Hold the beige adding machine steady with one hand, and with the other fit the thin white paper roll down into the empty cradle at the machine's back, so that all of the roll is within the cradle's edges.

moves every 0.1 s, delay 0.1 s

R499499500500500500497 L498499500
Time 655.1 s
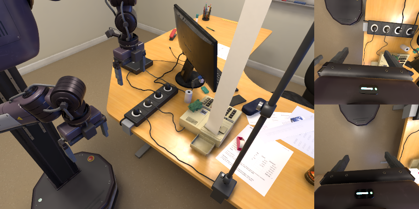C543 R450624337500600500564500577110e364599331 L477605405500600500564500577110e465501469

R501499500500499498500 L501497502501502500500
R506498500500497495489 L504494505503504499495
R513497501499495491500 L509490510506508499500
R520495501499493487490 L514486515508513499497
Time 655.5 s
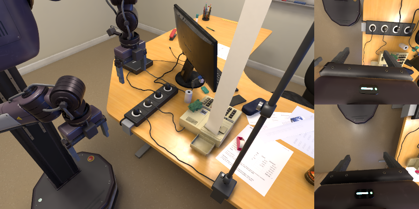C543 R453623337507600499561496579099e363599330 L480603407501600505569496572105e465500468

R524494501499491484500 L517484517510515499500e502479487
R524493501500491483493 L517484517511515499497e501469480
R524493502500491483500 L516484516510516498500e499473481
R524493502499490483492 L516483516510516498497e498476482
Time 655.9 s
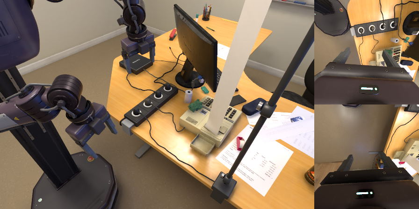C543 R466621338534594502544482588078e362600331 L489595415506598521586484549096e465489461

R525491503499490483500 L516483516511516498500e498477481
R526490504499491483492 L515484516511516499500e498481482
R526487505499491483500 L516485515510516499500e498484485
R527484506499491483500 L516485515510515498500
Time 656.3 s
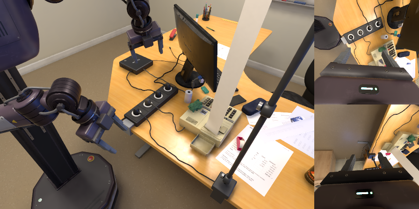C543 R478616340556583507526475593069e361600332 L497589422515593533594477524096e464480454

R520487506500493488500 L511489511508511498500
R508494503500497494500e504500496 L504494505504505499497
R500498501500499498491e503500489 L499498501501501500495
R506493502500498495500 L502495503502504500500
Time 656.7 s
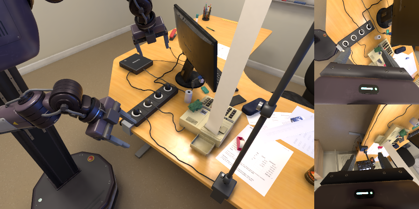C543 R482613341563577510518473595060e362599331 L499586424518591537596475515096e463478451

R520483507499494489491 L510489509507511499500
R530474512499491485500e517496491 L514486513510515498500
R533469516499490483490e522494485 L515485514510515498495
R534464518499491483500e526490477 L516485514510516498500
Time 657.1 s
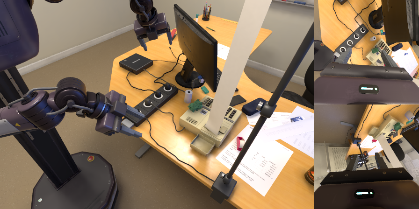C543 R496602347577562518500473596041e368598326 L506581430529585544596473490086e461474449

R535461519500491484492e530486476 L516484513511516498497
R534459521500491484500e532483480 L515484513511516498500
R533457522500492485492e533480482 L515484513510516499497e496501506
R532456522499492486500e534478487 L515484513510515499500e497505512
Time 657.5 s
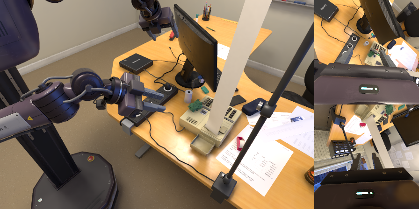C543 R512584356586543527482476595025e382591317 L514574435542577548589475462080e458472449

R532456523499492486491e535475489 L515485514510515498497
R531456523500493487500e534473492 L516484513510516498500
R530455522500493487493e534469493 L516483512511516498497e490498508
R530456521500493487500e534464493 L515483512511516498500e490503513
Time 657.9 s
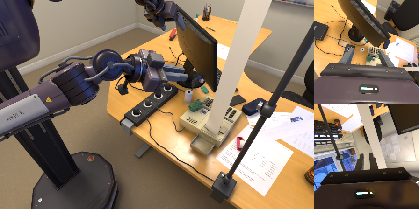C543 R525568365589529536468481593008e396579313 L521568441554569548578480441074e453471453

R530457521499493487500e533461496 L516483512510516498497e489509522
R524464519499494489500e527464499 L517482513510516498500e486511524
R516474514500496492500e520471498 L517482514510516498497e484513525
R508484506488496490500e513475492 L517482514511515498500e482517528
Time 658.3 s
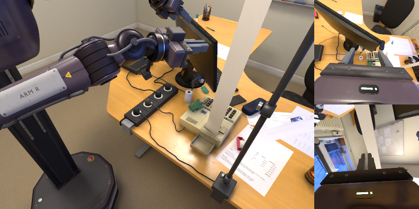C543 R536553373589515544458487590008e407565311 L529561447567560544561489422068e446475464

R501492501468494482503e510474484 L517481513511515498500e480517526
R498497498456493477503 L514484510509513499500e481511518
R498499498453492476503 L510488507506510499500e486507511
R498499499453492477503 L505493504503506499500e493505507
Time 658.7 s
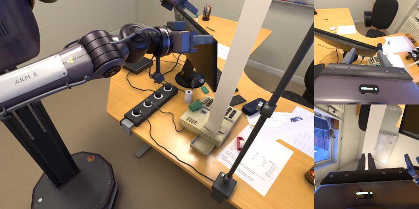C543 R537551374588514545455552573008e410553303 L536555451576554537545499411068e437480472

R499499500453493477503 L501497501501502500500
R498499500454493476497 L499499500
R498500500454493476500
R498499500453493476500
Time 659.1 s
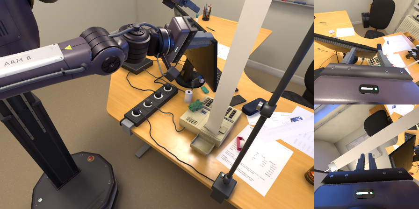C543 R537552373589514544483598504005e412539298 L537554452576553536543500410068e436480473

R497498500453492476500
R497498500453492477500e505463505
R498499501453493477500
R498499501453493476500
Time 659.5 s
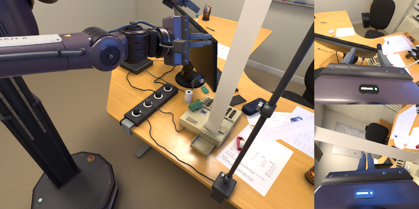C543 R537551374588514544515581444005e414524299 L537554452576553536543500410068e436481473

R498499500453493476500
R498499499454493477500e503484511
R498499499454492477500e502495506
R498499499466494483500
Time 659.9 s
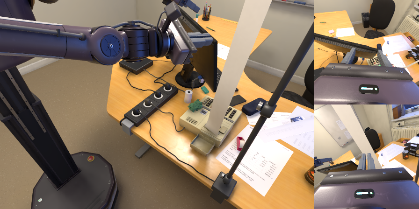C543 R537551373589514544542515411005e415515303 L537554452576553536543500410068e436480473

R498499500485498492500e501500504
hold
R498499500500500500500
hold
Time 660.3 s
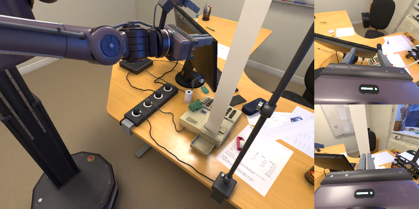C543 R537551374589514544545500410005e415514303 L537554452576553536543500410068e436480473

hold
R497499499
R496498499 L497498500
R496498500 L496497500
hold
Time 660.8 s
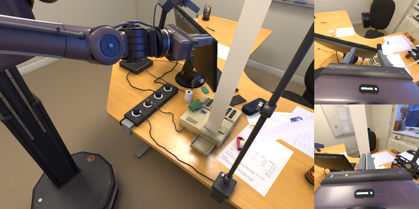C543 R537551373589514544545500410005e415514303 L536554452576553536543500410068e436480473

hold
hold
hold
R498500500 L498501499
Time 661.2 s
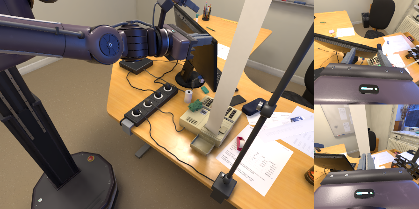C543 R536551373589514544545500410005e415514303 L536554452576553536543500410068e436480473

R497503500e501506502 L498503499e503506500
R497507499e501510502 L498506500e502510500
R498510499e501513502 L498509500e502513500
R499512500e501516503 L498512500e503515500
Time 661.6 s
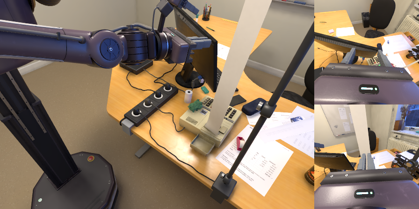C543 R536555373589514544545500410005e415517303 L536558452576553536543500410068e436484473

R498515500e501519503 L498516500e503518500
R498518500e501522502 L499519500e504521500
R498521500e501524502 L498521500e504522500
R498524500e502525503 L498524500e505522500
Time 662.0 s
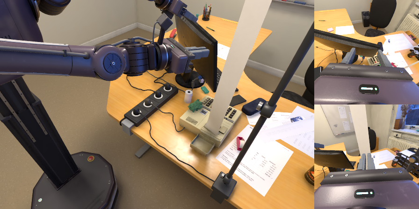C543 R536565373589514544545500410005e415526303 L536568452576553536543500410068e436492473

R498522500e502524503 L498522500e505522500
R498520499e501523502 L498520500e504521500
R498519499e501522502 L498518500e503521500
R497519500e501522503 L498518499e503521500
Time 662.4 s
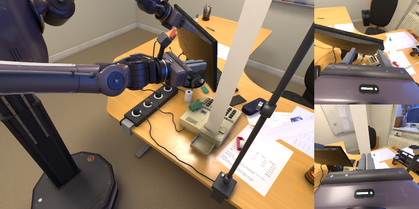C543 R536574373589514544545500410005e415535303 L536577452576553536543500410068e436501473

R498518500e501522503 L498518499e503521500
R498519500e501522503 L498519500e503521500
R498518500e501521502 L499518500e503521500
R498519500e501522502 L499519500e503521500
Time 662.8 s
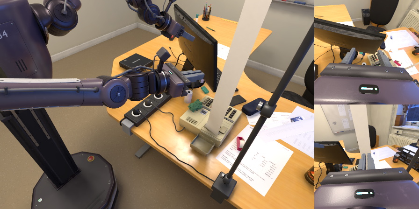C543 R536582374589514544545500410005e415544303 L536585452576553536543500410068e436510473

R498519499e501522502 L498518500e502521500
R498520499e501523502 L498519500e503522500
R498519500e501522502 L498519500e503522500
R498518500e501522503 L498518500e503521500
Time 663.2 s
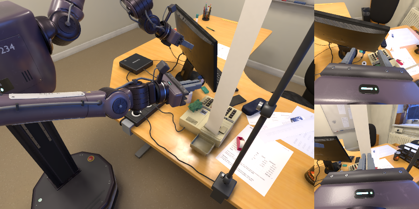C543 R536591373589514544545500410005e415553303 L536594452576553536543500410068e437519473

R498517500e501521502 L498517500e502520500
R498518500e501521502 L498518500e503521500
R498518500e501522503 L498518500e503521500
R499518500e501522502 L499518500e503521500
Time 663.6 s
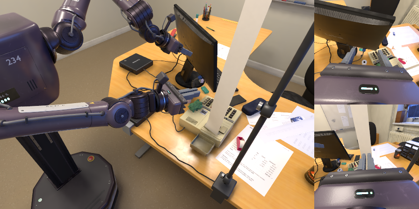C543 R536599374589514544545500410005e415562303 L536602452576553536543500410068e436528473

R499518499e501521502 L499518500e503520499
R498520500e501522502 L498520499e504521500
R498518500e501521502 L498518499e503521500
R498519500e501522502 L498519500e503521500
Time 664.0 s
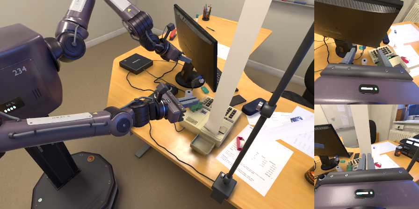C543 R536609373589514544545500410005e415571303 L536612452576553536543500410068e437536473

R498519500e501522502 L499519500e503521500
R498518500e501522502 L499518500e502521500
R498519500e501522502 L498519500e502521500
R498519499e501521502 L498518500e502521500
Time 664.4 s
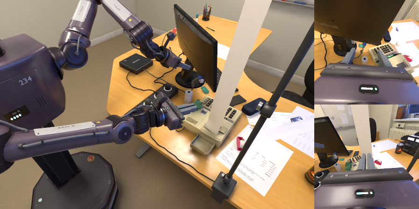C543 R536617373589514544545500410005e415580303 L536620452576553536543500410068e436545473

R498519500e501522502 L498519500e503521500
R499518500e501521502 L499518500e503521500
R499518500e501521502 L499518500e503521500
R498518500e501521502 L499518500e503521500
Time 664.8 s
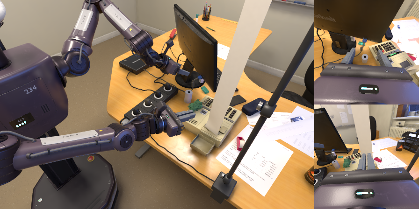C543 R536626373589514544545500410005e415588303 L536629452576553536543500410068e436554473

R498519500e501522502 L498519500e503521500
R498519499e501522502 L498519499e503521500
R498520500e501522502 L498519499e503521500
R499518500e501521502 L499518500e502520500
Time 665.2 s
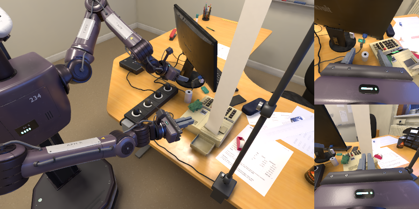C543 R536635373589514544545500410005e415597303 L536638452576553536543500410068e437563473

R499518500e501521502 L499518500e502520500
R498518500e501521502 L498518500e502521500
R498519500e501522502 L498519500e502521500
R499518499e501522502 L499518500e502521500
